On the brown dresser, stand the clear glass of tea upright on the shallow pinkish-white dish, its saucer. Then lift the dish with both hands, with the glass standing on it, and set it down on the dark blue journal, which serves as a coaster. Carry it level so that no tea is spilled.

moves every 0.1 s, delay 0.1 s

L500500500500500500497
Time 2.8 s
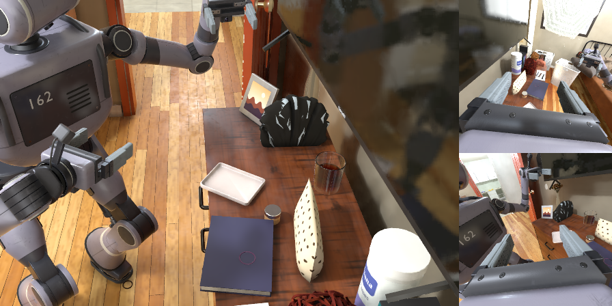C539 R441644435538518591592504461094e365679398 L504623525523517404403503478094e475682596

R501501501498500496500 L500504499501499501500
R504503502494499491494 L500511497503497502490
R507507503487497481500 L501523493507493505500
R511511505480496470496 L502536488511489509489
R514513507475494462500 L503545486513486511500
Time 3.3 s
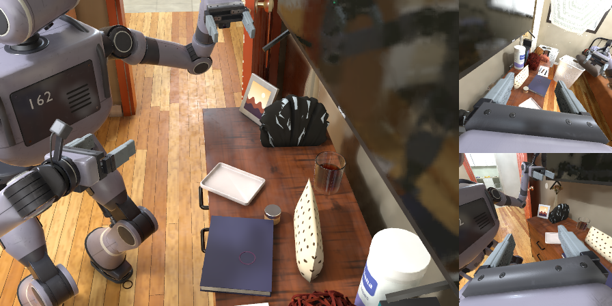C539 R443646437539523589591479465084e366679399 L504630523528526408404499470075e474683597

R516514508471492459496 L504549485514485511491
R516515507469490459500 L504551486515485511500
R515515507468489459495 L504551486516485512491
R514514506470489463500 L504546488514486511500
R512512505474489470500 L503538490512489509500
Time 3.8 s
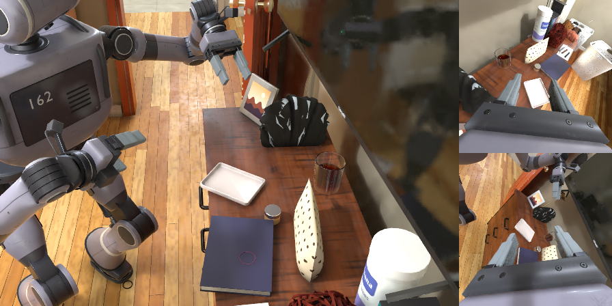C539 R452654441547537580550414510075e371681402 L507657515543556429418492444057e472679603

R510510505477490475500 L502534491510490508500
R510509505477489475496 L503534492510489508492e512482493
R511510505475488474500 L503536492511489509500e517508475
R512511505473486473495 L503538490512489509491e519518466
R513512505470483471500 L501543488513487510500e518519461
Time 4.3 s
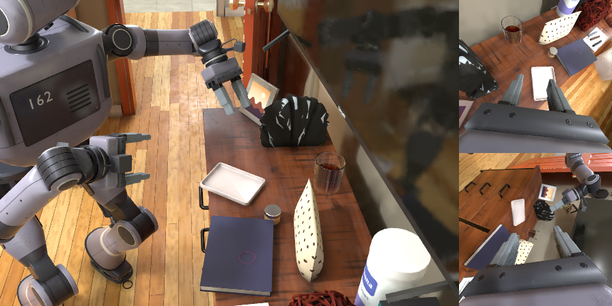C539 R458660443552547571497417556066e375682405 L508677510544576452432493427040e477670601

R514513506467481469496 L501547488514486511492e514522458
R515514506464479469500 L500547487512489509500
R514514507463477469496 L499543487509492506500
R514514506462476471500 L499532490505495503500
R515514506462475472495 L500519493
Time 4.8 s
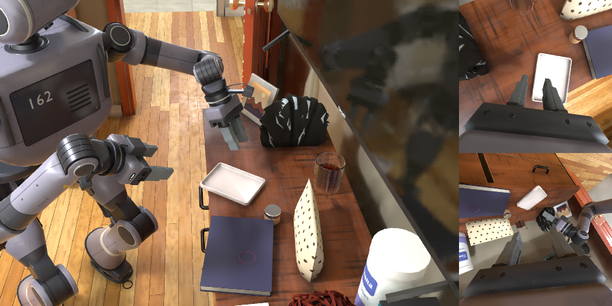C539 R465667447556558559438483577058e378681406 L509701503538590477449500414032e483681582

R515513506462474474500 L500509496
R514513506461473476496 L500503499500500500497
R514513506461472478500
R515514506461471479495 L500500500
R515514505461470481500
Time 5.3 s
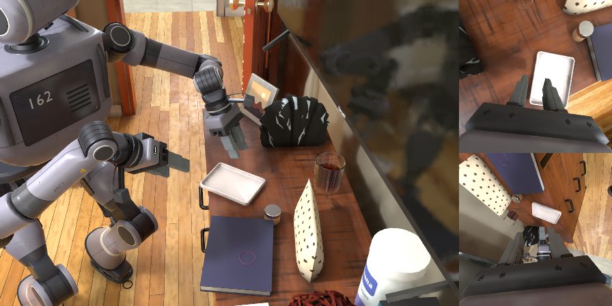C539 R473674450560568542421557521044e382677407 L509704502539590479450501413032e483684580

R514513506460469483496
R514513506460469485500
R515513506460468486496
R514513506461467488500
R514513506461466490495
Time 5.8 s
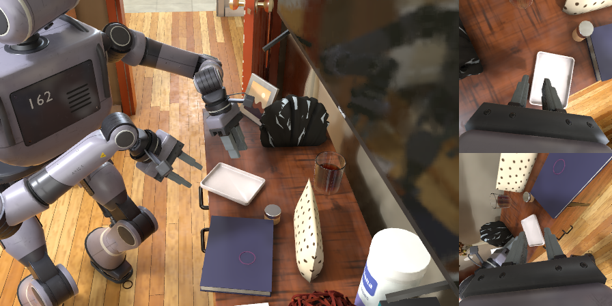C539 R482682453562575524454559433036e388670409 L509704502539590478450501413029e483684580

R514513506462468493500
R513511505464470494500
R509508504473477496500
R506505502483485498500
R503503502492493499500
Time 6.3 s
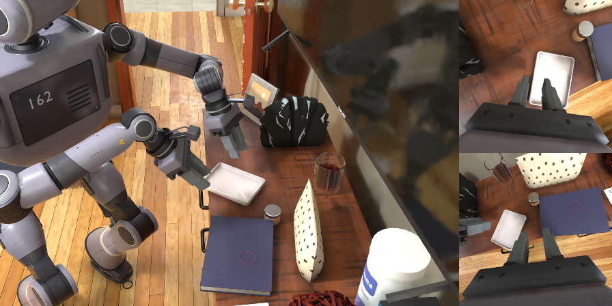C539 R488688456561578509504508400031e394662414 L509704502539590478450501413029e483684580

R501501500498498500500
hold
R500500500500500500500
L500501500500500500497
L502506499
L506513498
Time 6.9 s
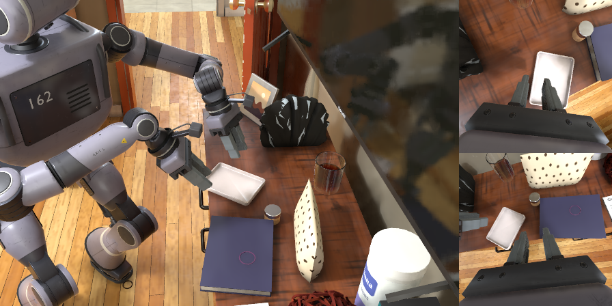C539 R488688456561578508509503400031e395661414 L509705502538590478450500413029e483684580

L509520497
L510525496
L508523497500500500494
L504517499
L501513500
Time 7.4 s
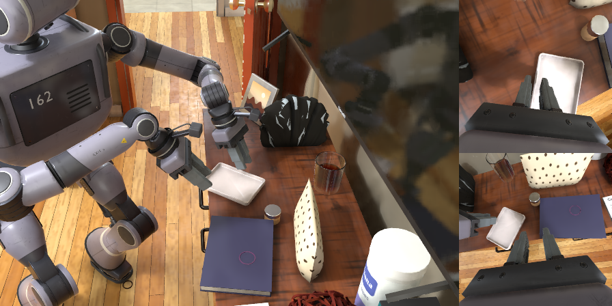C539 R488688456561578508509503400031e395661414 L513715501538590479450501413020e481687580

L500511500
L500506500
L500502500
hold
L500500500500500500480
hold
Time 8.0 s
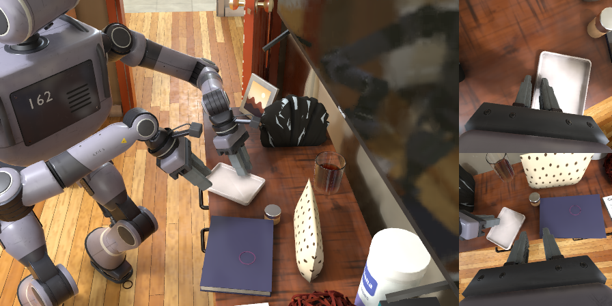C539 R488688456561578508508503400031e395661414 L513720500538590479450501413020e480688581

hold
hold
hold
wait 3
L501501505500502500500
L502502510500503500500
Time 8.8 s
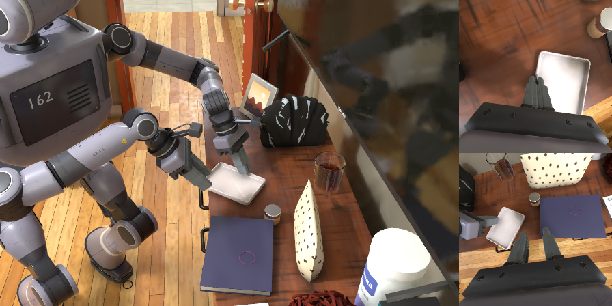C539 R488688456561578508508503400031e395661414 L513720500538590479450501413003e480688581

L503502512500506500500
L505502510500509500500
L507502506500513500500
L507502501500517500500
L507502496500519500500
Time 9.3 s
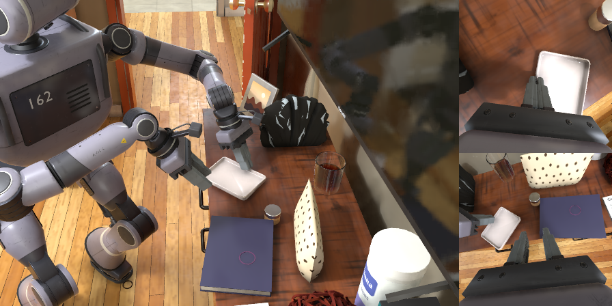C539 R488688456562578508509503400031e395661414 L515719505535590473438500421003e479684588

L506502492500520500500
L505502489500520500500
L505502487500520501500
L504502485500520501500
L502502484500520500500
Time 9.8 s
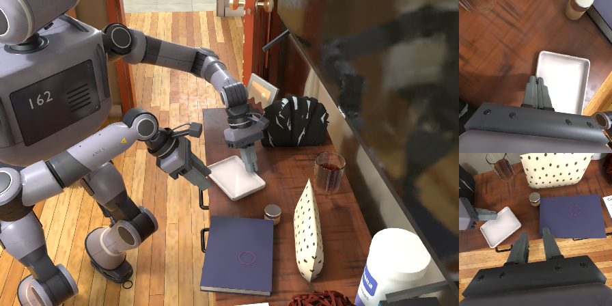C539 R488688456562578508508503400031e395661414 L519719501523590463415500448003e480682588

L501502483500520500500
L502502483500519500500
L501502483500518500500
L500502486500515500500
L499502490500511500500
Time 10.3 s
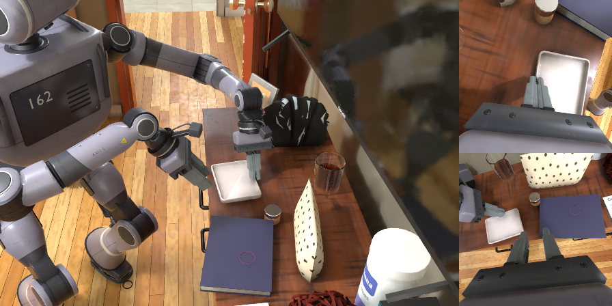C539 R488688456562578508508503400031e395661414 L520719492509590457402500480003e483683579

L499502494500507500500
L500502496
L500502498500501500517
hold
hold
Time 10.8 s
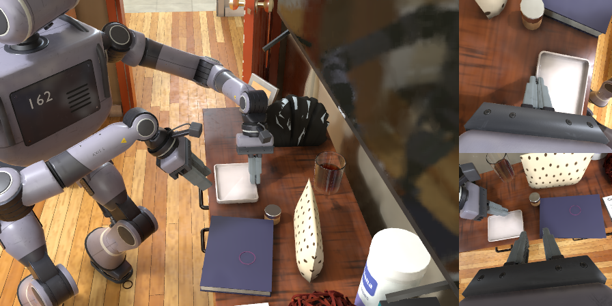C539 R488688456562578508508503400031e395661414 L520719489504590456400500491003e484684576

hold
hold
hold
L500494500
L501488500
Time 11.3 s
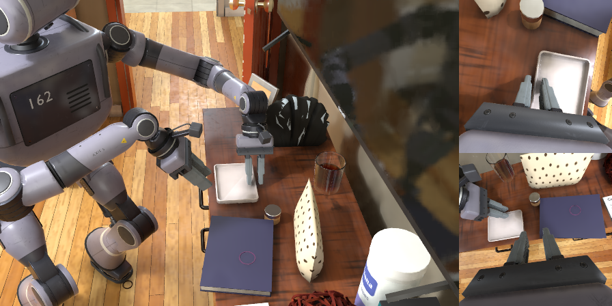C539 R488688456561578508508503400031e395661414 L520720489504590456400500491020e484684576

L502482500499498500500
L504481500499495499510
L511482501497488497500
L518484502495481496522
L524484503494474495500
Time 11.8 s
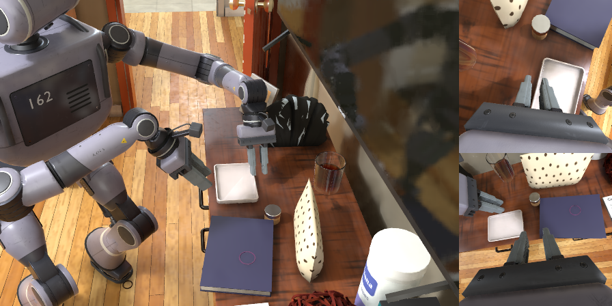C539 R488688456562578508508503400031e395661414 L523711489512588454402503478020e485681576

L527483503493470493534
L529482503493468493500
L530482503493468493513
L530482502492468493500
L530483501492468492511
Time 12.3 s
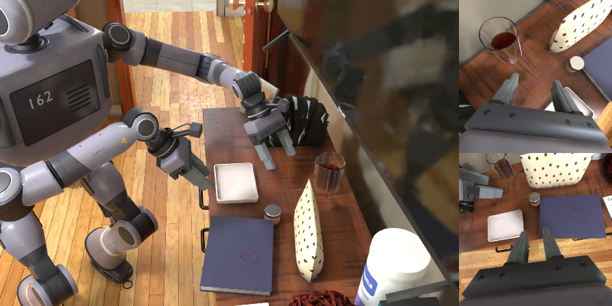C539 R488688456561578508508503400031e395661414 L538701491547579461430507429067e485681576

L530485501493468492500
L529487501493470493510
L526488500494474494500e505497474
L523490498496480496506e507488479
L518492497498488497500e507484487
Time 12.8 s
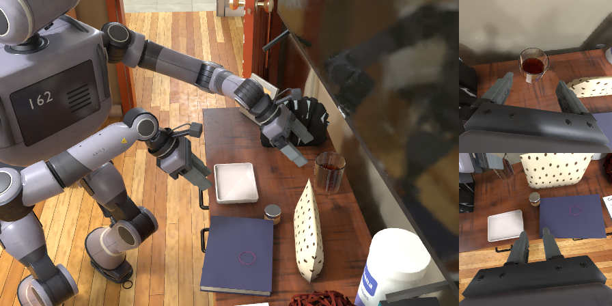C539 R488688456561579508508503400031e395661414 L554694492572568484477501403094e487681564

L514494498499495498500e506485494
L508497499
hold
hold
L504505500
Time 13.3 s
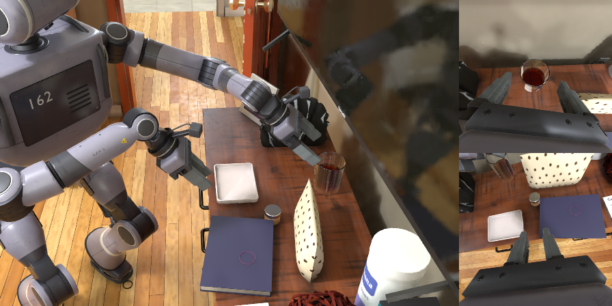C539 R488688456561578508508503400031e395661414 L559691491574566489485500401094e490676560

L510510499e501497499
L517516498e502494497
L522518498
L521519497
L519517497
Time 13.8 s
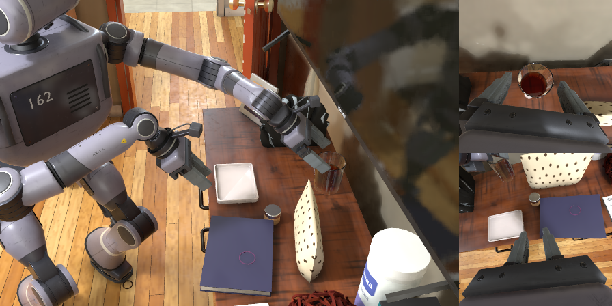C539 R488688456562578508508503400031e395661414 L567698490574566489485500401094e490675558

L515513497
L510509498e501497494
L505504499
hold
hold
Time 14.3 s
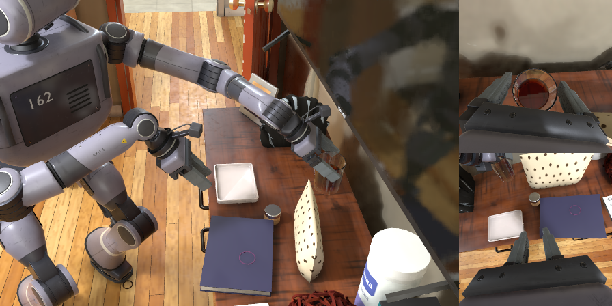C539 R488688456561578508508503400031e395661414 L573703489574566489485500401094e490674554

L500501500500500500472
hold
hold
hold
hold
hold
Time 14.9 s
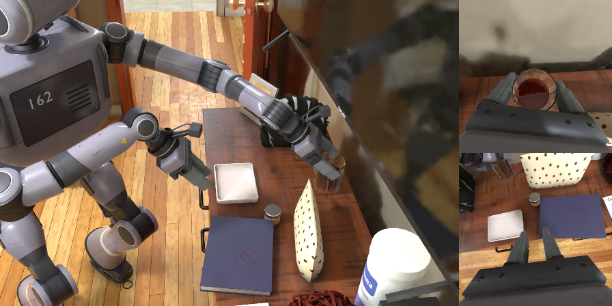C539 R488688456562578508508503400031e395661414 L573704489574566489484501401079e490674554

hold
hold
L499496500
L498491500
L495487500
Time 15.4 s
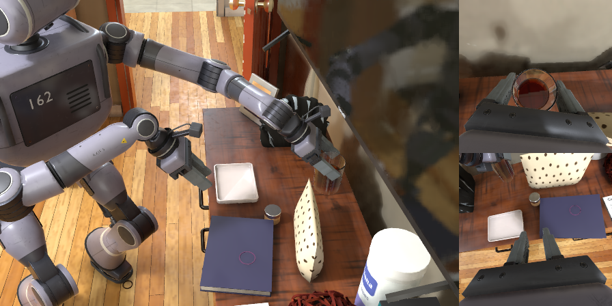C539 R488688456561579508508503400031e395661414 L572704489574566489485501401079e490674554

L489486501499501500500
L478486502499502500500
L469487503500503500500
L460487502500504500500
L455487501500504500500
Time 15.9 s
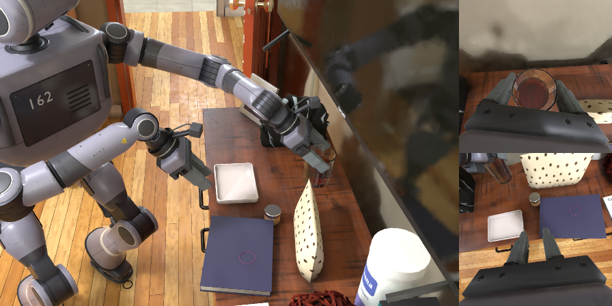C539 R489688456561579508509503400031e395661414 L563697490574566486482500402079e490674561

L451488501500504500500
L450490500500505500500
L450493500500505500500
L450496499500504500500
L450500499500504500500
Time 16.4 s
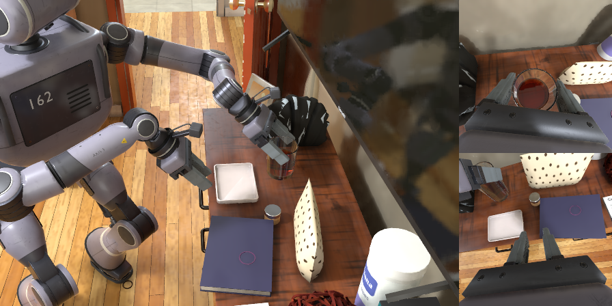C539 R489688456561579508509503400031e395661414 L537692490572566480473500404079e489675570

L452503499500504500500
L459505500500504500500
L467506499500503500500
L478506500500502500500
L486504500
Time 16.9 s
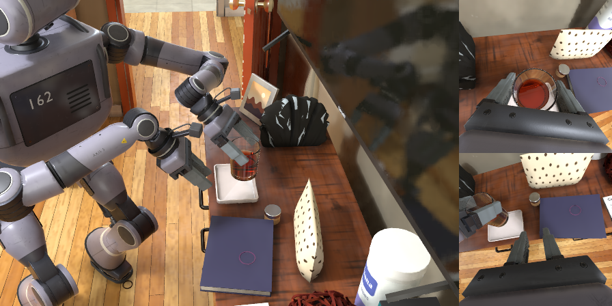C539 R488688456561579508509503400031e395661414 L514694490571566475467500406079e488678572

L494501500500501500500
hold
hold
L500502500
L499505499
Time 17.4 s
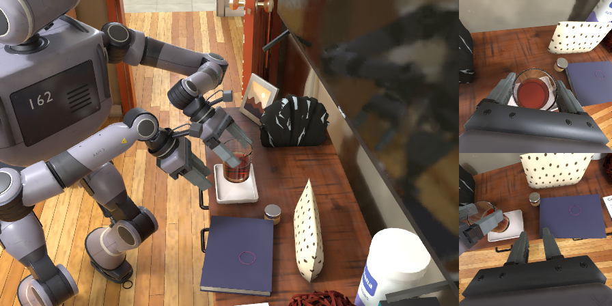C539 R488688456561579508508503400031e395661414 L511696490570566474465500406079e487679572

L499509498
L499511498
L499511499
L499509500
L499506500
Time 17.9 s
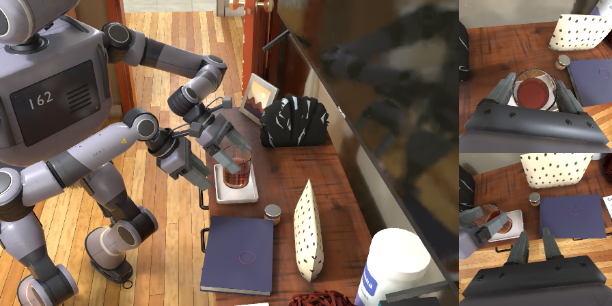C539 R488688456561579508508503400031e395661414 L511701489570566474465500406079e486681572

L500505500500500500515
hold
L500502500500500500500
hold
hold
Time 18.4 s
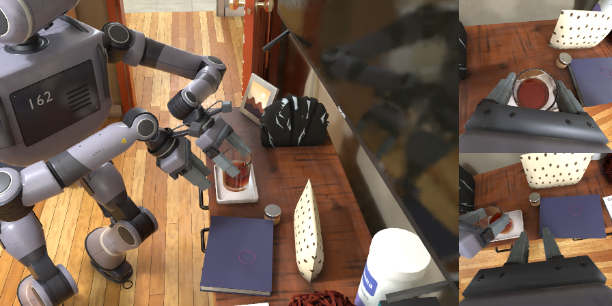C539 R488688456562578508508503400031e395661414 L511703489571566474465500406079e486682572

hold
hold
hold
L498492501
L497483501
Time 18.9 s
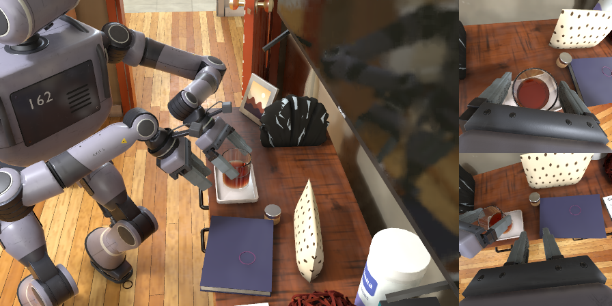C539 R488688456561578508508503400031e395661414 L511703489570566474465500406094e486682572

L496473503e506487497
L495468507499499502500e508479499
L495472516498497505500e506477510
L497482526497495508500e501481522
L499490537496493512500
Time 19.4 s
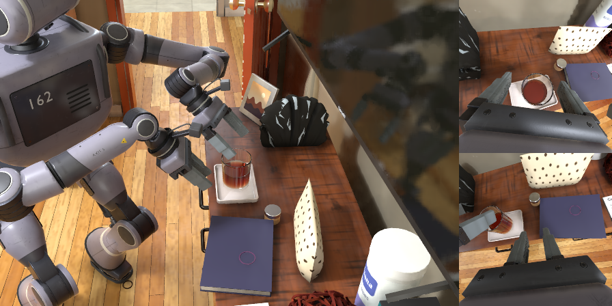C539 R488688456562578508509503400031e395661414 L508689494568569475468496405094e489674573

R500501501 L500496543495491515500
R502504504 L501502542495491516500
R506510508 L501509536495491516473
R511520516500500501500 L502518528495491516500
R515528522 L503527520495491516460
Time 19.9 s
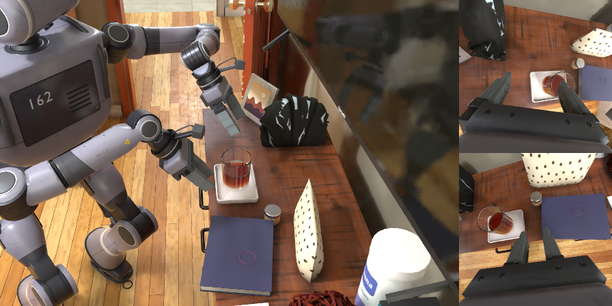C539 R490691458561579508508503400031e396662416 L508690515550583477487481403094e482665595

R517532526501500501500 L505535512495491515460
R516531524 L505538506495491514460
R512523518500500501500 L504530503496493510472
R507514512 L502519501498496506500
R503506506 L501508501499499503500
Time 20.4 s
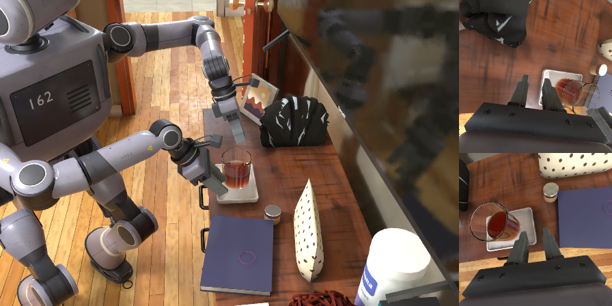C539 R498706470559580508509504400031e403668428 L510707520533591475507471404030e477662604

L500503500
L500500500500500500500
hold
R500501499500500500495 L501500499500500500497
R503505500 L501504494
R507511500500500500489 L502509487500500500490
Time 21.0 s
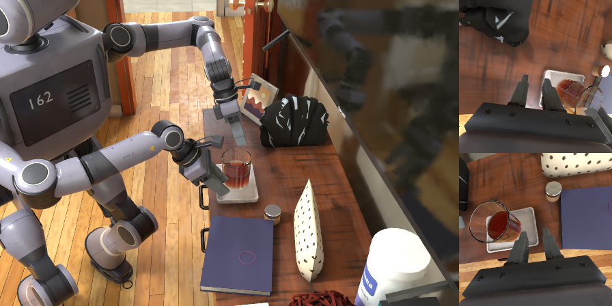C539 R498707471560580508509504400031e403669430 L511708519531592475508471405030e477663604

R511516501 L504514480
R512519501 L505517476
R508518502 L503517481
R503514502 L501514490
R501511501 L501511496
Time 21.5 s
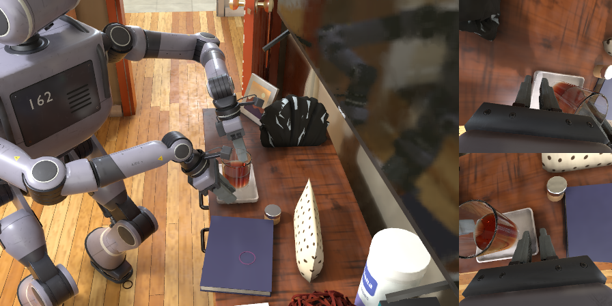C539 R503716472559580508509504400020e405672436 L512716510531592475508471405020e481672594

R500510501 L500510498
L500507500
R500501500
hold
R500500500500500500480 L500500500500500500480
hold
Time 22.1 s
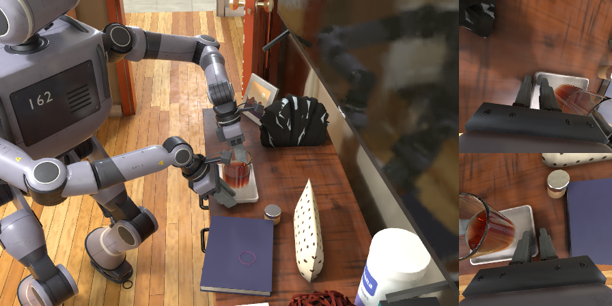C539 R503719472560580508509504400020e405673437 L513720509531592475508471405020e481674593

hold
hold
hold
hold
hold
hold
